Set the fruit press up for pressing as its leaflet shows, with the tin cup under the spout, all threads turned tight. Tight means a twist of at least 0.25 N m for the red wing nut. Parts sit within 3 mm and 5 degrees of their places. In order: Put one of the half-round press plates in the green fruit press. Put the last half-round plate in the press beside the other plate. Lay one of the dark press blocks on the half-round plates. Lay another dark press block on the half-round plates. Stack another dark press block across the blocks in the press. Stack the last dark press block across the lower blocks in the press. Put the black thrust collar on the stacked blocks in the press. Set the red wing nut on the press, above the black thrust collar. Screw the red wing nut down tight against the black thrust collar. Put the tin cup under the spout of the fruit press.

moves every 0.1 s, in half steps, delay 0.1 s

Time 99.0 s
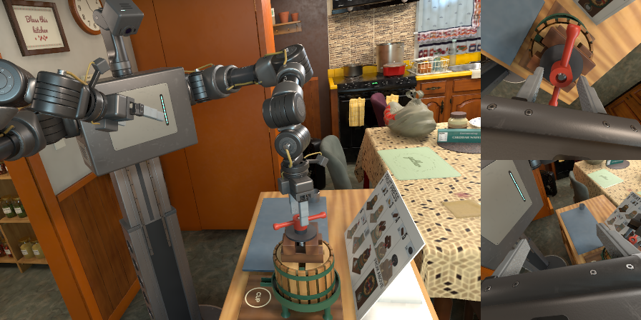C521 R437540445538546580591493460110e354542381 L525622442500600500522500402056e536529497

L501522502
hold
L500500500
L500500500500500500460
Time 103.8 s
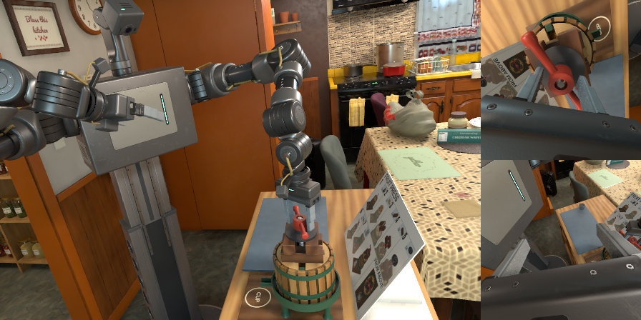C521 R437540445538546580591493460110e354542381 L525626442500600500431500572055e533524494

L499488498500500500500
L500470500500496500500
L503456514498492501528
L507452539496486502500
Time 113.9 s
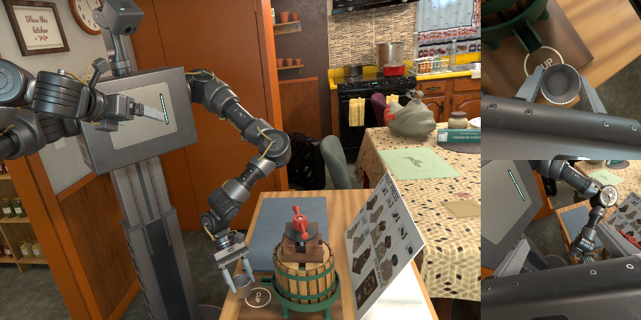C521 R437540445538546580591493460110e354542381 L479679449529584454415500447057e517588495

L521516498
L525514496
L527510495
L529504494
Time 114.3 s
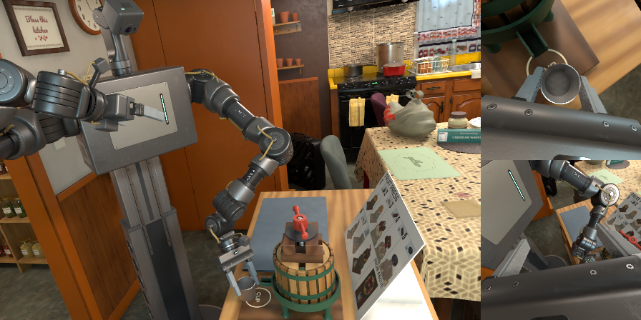C521 R437540445538546580591493460110e354542381 L483682448529584454415499447057e519585495

L529502494
L527502495
L519504497
L512506498
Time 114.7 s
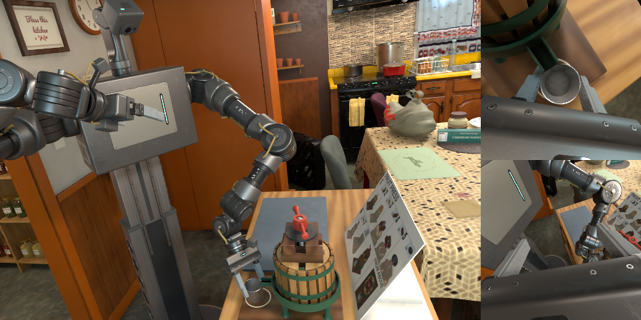C521 R437540445538546580591493460110e354542381 L489683447529584454415499447057e521583495

hold
hold
hold
hold
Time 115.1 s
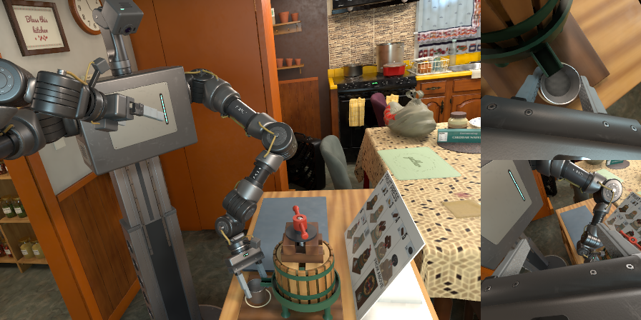C521 R436540445538546580591493460110e354542381 L490683447529584453415499447057e521583495

L500502500500500500515
hold
hold
hold
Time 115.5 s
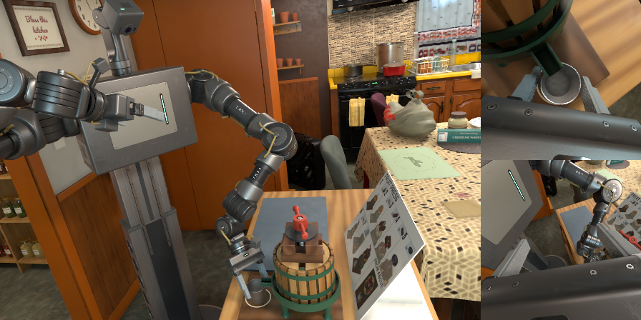C521 R437540445538546580591493460110e354542381 L490684447529584453415499447072e521583495

L496492505
L486480512
L474462520
L463444528
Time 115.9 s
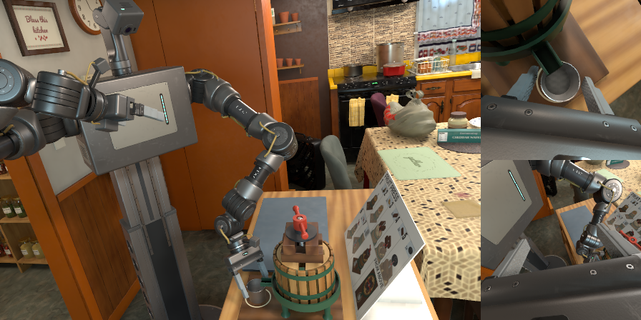C521 R437540445538546580591493460110e354542381 L488681448529584453415499447072e522583496

L461432529500500500528
L467430527e485522501
L470430520500500500500e463488452
L468428517e432418380
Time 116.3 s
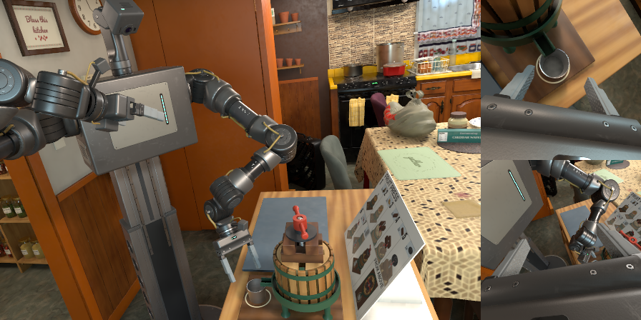C521 R437540445538546580591493460110e354542381 L481667455528584453415499447097e520585495

L473428514e408362347
L488436511e408366377
L495452512e430404424
L498470510e454446461
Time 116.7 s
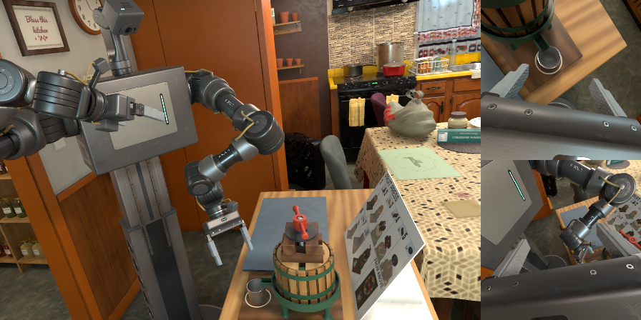C521 R437540445538546580591493460110e354542381 L476655457527584452415498448100e507565475

hold
L504498503
hold
hold
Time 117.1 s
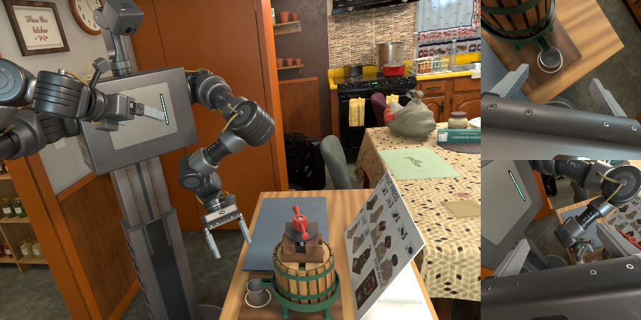C521 R437540445538546580591493460110e354542381 L476651458528584453415499447100e501558470

hold
hold
hold
hold
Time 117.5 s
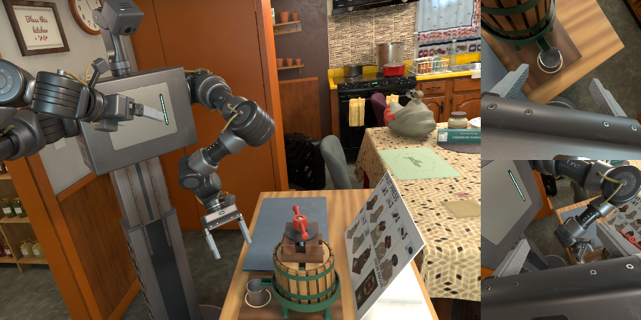C521 R437540445538546580591493460110e354542381 L476651458528584453415499447100e501558470

hold
hold
hold
hold
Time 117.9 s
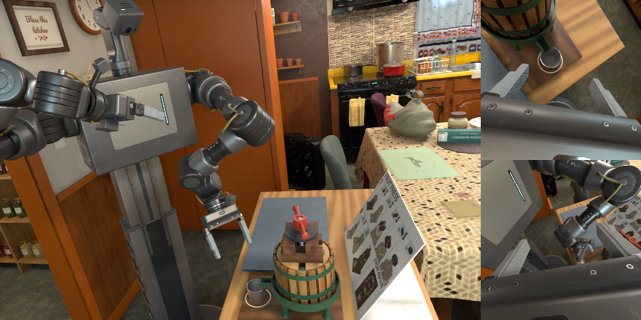C521 R437540445538546580591493460110e354542381 L476651458528584453415499447100e501558470

hold
hold
hold
hold
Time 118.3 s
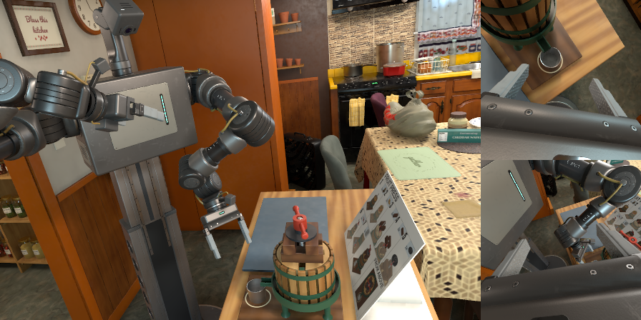C521 R437540445538546580591493460110e354542381 L476651458528584453415499447100e501558470

hold
hold
hold
hold
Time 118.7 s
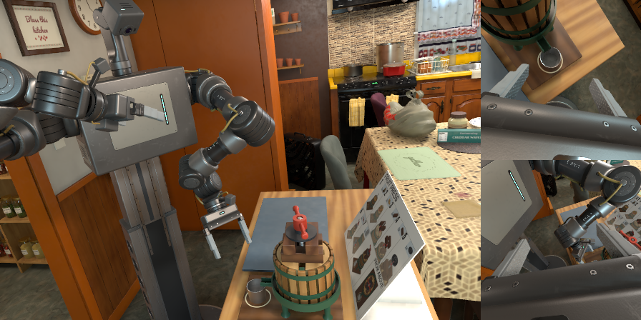C521 R437540445538546580591493460110e354542381 L476651458528584453415499447100e501558470

done
